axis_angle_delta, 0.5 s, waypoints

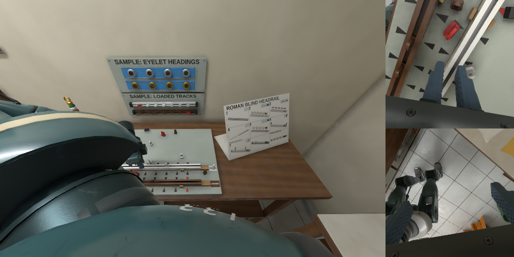R 267 -329 492, 0 -1 -100, 0 -100 1, 110. L 190 442 93, 1 0 -100, 58 82 1, 17. Base. Head 40 43. Camera 93 53 616, 56 47 -68, 64 -77 0

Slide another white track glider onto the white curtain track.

right position: 0.0 0.0 -0.1; rotation: 0.98 -0.17 -0.13 0.3
left position: 8.6 8.5 0.0; rotation: 0.00 0.01 1.00 39.2
base: 0.0 0.0 0.0
head: -0.1 0.0
